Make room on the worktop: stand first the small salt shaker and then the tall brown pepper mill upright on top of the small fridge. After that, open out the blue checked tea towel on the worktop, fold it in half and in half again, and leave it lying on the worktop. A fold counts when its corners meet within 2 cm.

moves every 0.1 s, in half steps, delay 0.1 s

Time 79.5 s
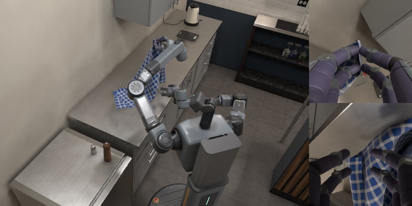C544 R547850662468553579408500462042t522469676i522531676m478531676r478470676e676823608 L524759688444517581548427548000t521505674i522491678m478492677r478510677e489766557

R490518537498516501500
R484524552500522500500
R484526556500524500500
R485524549500520500500
R490516537500516500500e461502509
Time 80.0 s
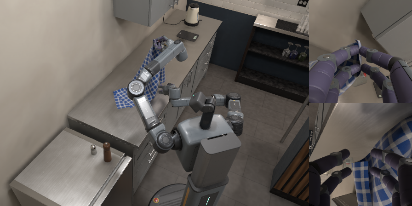C544 R544857675483553583402500480042t522469676i522531676m478531676r478470676e662826611 L524759688444517581548427548000t521505674i522491678m478492677r478510677e489766557

R496508520
L502498499
R502498499500500500500
hold
hold
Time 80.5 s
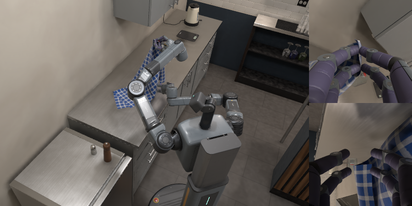C544 R544858678486554583401500484042t522469676i522531676m478531676r478470676e660826612 L524759688444517581548427548000t521505674i522491678m478492677r478510677e489766557

hold
hold
R500500500
hold
hold
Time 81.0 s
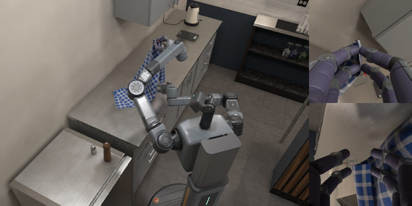C544 R543858678486553583401500483042t522469676i522531676m478531676r478470676e660826612 L524759688444517581548427548000t521505674i522491678m478492677r478510677e489766557

hold
hold
hold
hold
hold
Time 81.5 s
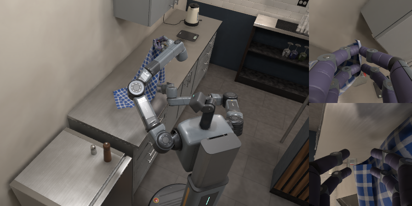C544 R543858678486553583401500483042t522469676i522531676m478531676r478470676e660826612 L524759688444517581548427548000t521505674i522491678m478492677r478510677e489766557

hold
R501500504500494500500t500493500i500507500m500507500r500493500
R503500509500486500500t500490500i500510500m500510500r500490500
R506498517500478500500r500491500
R505498520501472502500
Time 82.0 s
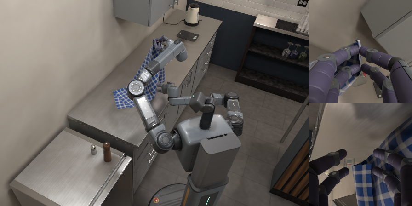C544 R544858680478554582403500474059t522460676i522539676m478539676r478462676e665825611 L524759688444517581548427548000t521505674i522491678m478492677r478510677e489766557

R505498521501470502500
R505500521500470500500
R504500518500476500500
R504498511500484500500
R501498504500490500500
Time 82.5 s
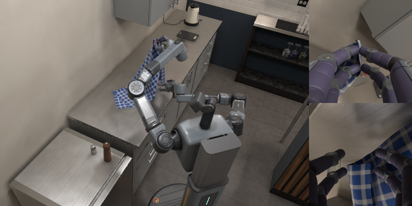C544 R544858685460553575412500453061t522459676i522540676m478540676r478460676e675823608 L524759688444517581548427548000t521505674i522491678m478492677r478510677e489766557

R500498500
hold
hold
hold
hold
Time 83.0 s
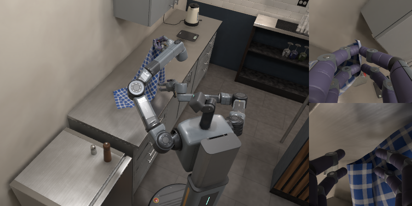C544 R544857685458553574413500451061t522459676i522540676m478540676r478460676e676823608 L524759688444517581548427548000t521505674i522491678m478492677r478510677e489766557

hold
hold
hold
R493502515
R488502532500502500500
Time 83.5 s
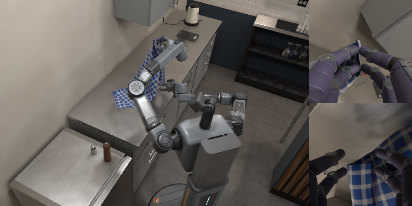C544 R544858686458553574413500451061t522459676i522540676m478540676r478460676e675823608 L524759688444517581548427548000t521505674i522491678m478492677r478510677e489766557

R495500535500508500500e478494510
R505500528502514499500
R513498513503520501500
R515498501501524502500
R514498497500522500500
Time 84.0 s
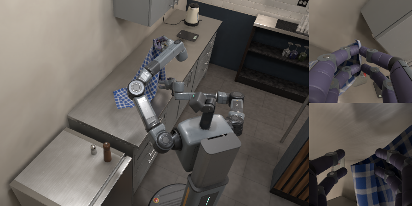C544 R545858692469552579407500464061t522459676i522540676m478540676r478460676e669823610 L524759688444517581548427548000t521505674i522491678m478492677r478510677e489766557

R509500497500518500500
R504500499500510500500
hold
hold
hold
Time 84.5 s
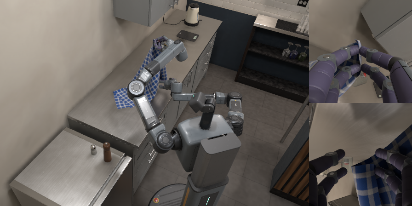C544 R547858692476553582404500472061t522459676i522540676m478540676r478460676e667824611 L524759688444517581548427548000t521505674i522491678m478492677r478510677e489766557

hold
hold
hold
hold
hold
